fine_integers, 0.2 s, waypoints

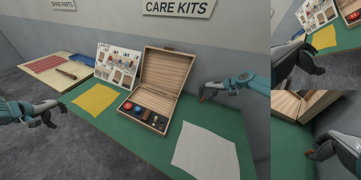R 615 -463 864, 0 0 -100, 86 50 0, 31, tips 15 24 125, 24 70 125, 6 70 125. L 409 350 934, 0 0 -100, -100 0 0, 61, tips 15 -9 124, 24 -85 125, 6 -85 125. Base. Head 0 43. Camera 165 0 1334, 74 0 -68, 0 -100 0
61497,-46256,86383,-15668,-27208,11,3122,1529,2380,12457,2366,7024,12524,640,6982,12531,40882,34998,93366,22218,-22180,-16,6130,1528,-876,12438,2376,-8486,12535,621,-8527,12533,0,0,0,-17,7444

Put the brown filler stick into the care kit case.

61601,-46260,84583,-15707,-27228,17,3145,1531,2392,12458,2370,7042,12573,638,6989,12528,40859,35011,93399,22218,-22181,-11,6167,1537,-848,12438,2373,-8506,12535,703,-8565,12534,-4,0,0,-30,7434
